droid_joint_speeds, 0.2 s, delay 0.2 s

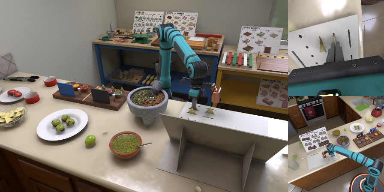R joints -55 2 98 0 80 -52, 416 505 43, 0 0 -100, -96 -29 0, 1. Base. Camera 1301 983 738, -60 -59 -54, -68 73 -5

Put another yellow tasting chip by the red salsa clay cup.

[0.03, -0.07, -0.17, 0.00, 0.24, -0.03, 1.00, 0.000, 0.000, 0.00]
